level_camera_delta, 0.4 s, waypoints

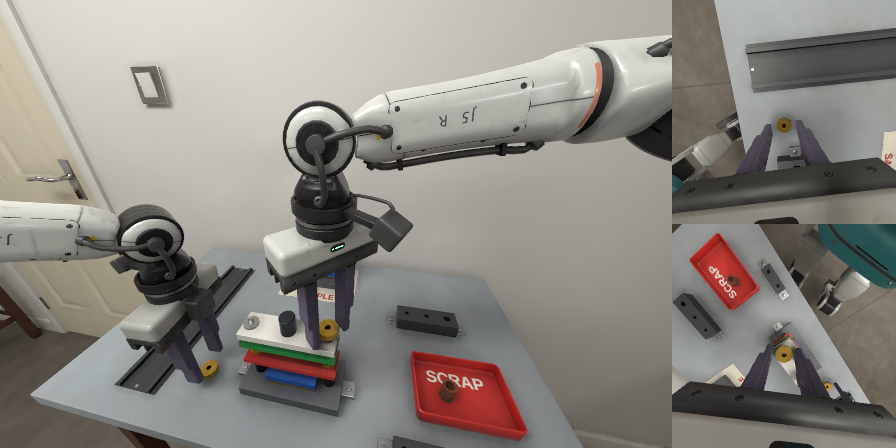R -12 282 222, 0 100 0, -81 0 -58, 40. L -233 396 247, 0 100 0, 15 0 99, 44. Base. Camera 434, 0 45 89, 100 0 0

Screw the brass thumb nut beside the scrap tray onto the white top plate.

R500500500500395501500 L500500500 B500500500
